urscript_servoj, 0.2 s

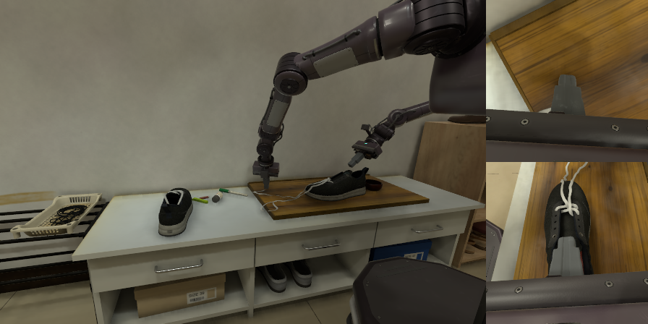R joints 69 36 -100 82 -33 25 -138, 491 -2 556, -7 76 -64, 100 10 0, 0. L joints 72 39 -120 52 -27 14 -93, 612 341 437, 29 -18 -94, -51 -86 0, 0. Torso joints 471. Base. Camera -331 704 808, 94 -25 -25, -25 -97 2
servoj([1.2045, 0.6290, -1.7506, 1.4267, -0.5731, 0.4431, -2.4061]) # right
rq_move(255) # right
servoj([1.2623, 0.6761, -2.1010, 0.9157, -0.4751, 0.2444, -1.6317]) # left
rq_move(255) # left
set_torso([0.471])
set_base([0.000, 0.000, 0.0000])

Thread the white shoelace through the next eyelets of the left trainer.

rq_move(254) # right
servoj([1.2590, 0.6699, -2.1006, 0.9062, -0.4744, 0.2463, -1.6307]) # left
rq_move(225) # left
set_base([0.000, 0.000, -0.0003])
